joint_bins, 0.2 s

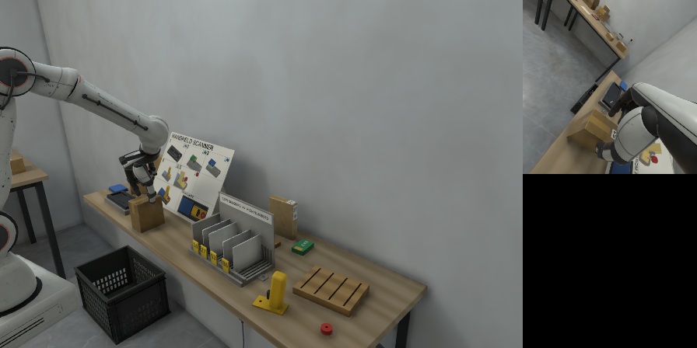R joints 7 14 112 31 65 -136, 577 80 123, 14 1 -99, 18 98 3, 43, tips 22 22 177, 22 111 178, 9 61 105, -14 57 93, -30 55 84. Torso joints 524. Base. Camera -225 -934 643, 79 51 -35, 54 -84 -3

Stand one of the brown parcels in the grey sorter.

128 131 130 132 123 125 81 128 128 128 128 128 128 128 128 128 128 128 128 128 128 128 128 128 128 128
